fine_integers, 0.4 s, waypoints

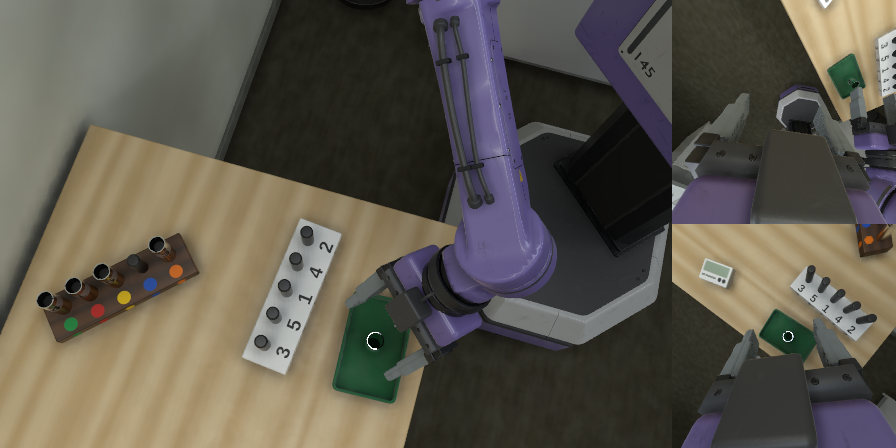R 553 60 146, 57 0 -82, 0 -100 0, 80. L 552 278 267, 0 0 -100, 0 -100 0, 94. Camera 636 107 892, -13 -24 -96, -88 48 0
55348,5959,14623,-29970,16,-9363,7994,55244,27753,26750,31414,-6,-5,9400

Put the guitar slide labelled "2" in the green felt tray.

55377,5949,15883,-29963,9,-9378,7994,55267,27756,26740,31416,-7,-2,9400
